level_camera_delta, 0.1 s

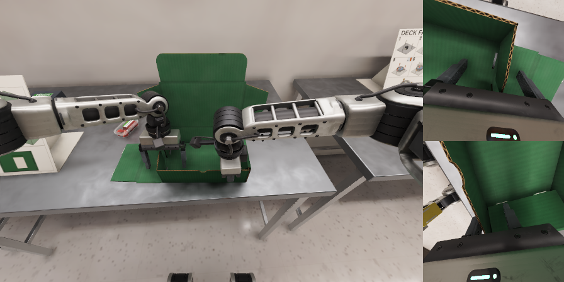R 56 433 269, 10 99 10, -2 -10 99, 42. L -152 461 311, 1 96 -28, -100 0 -3, 110. Base. Head 0 48. Camera 478, 0 74 67, 100 0 0

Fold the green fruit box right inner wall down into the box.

R511516501490501498499 L499515495496500501501 B500500500
